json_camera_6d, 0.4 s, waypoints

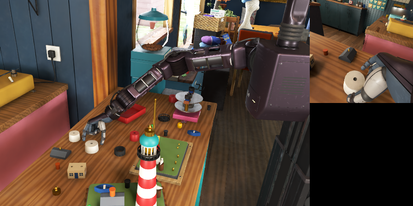R -238 143 1077, -18 98 -3, -96 -17 22, 42, tips 13 2 105, 13 76 106, 6 36 62, -8 34 56, -18 33 50. Base. Camera 652, 5 -90 -44
{"arm": {"position": [-0.238, 0.143, 1.077], "rotation": [-0.213, -0.064, -0.975, -0.961, -0.166, 0.221], "gripper": 0.042, "thumb": [0.013, 0.002, 0.105], "index": [0.013, 0.076, 0.106], "middle": [0.006, 0.036, 0.062], "ring": [-0.008, 0.034, 0.056], "little": [-0.018, 0.033, 0.050]}, "base": [0.000, 0.000, 0.000]}

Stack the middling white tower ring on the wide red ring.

{"arm": {"position": [-0.243, 0.162, 1.077], "rotation": [-0.221, -0.064, -0.973, -0.959, -0.169, 0.229], "gripper": 0.024, "thumb": [0.013, 0.013, 0.105], "index": [0.013, 0.064, 0.106], "middle": [0.006, 0.036, 0.062], "ring": [-0.008, 0.034, 0.055], "little": [-0.018, 0.033, 0.050]}, "base": [0.000, 0.000, 0.000]}
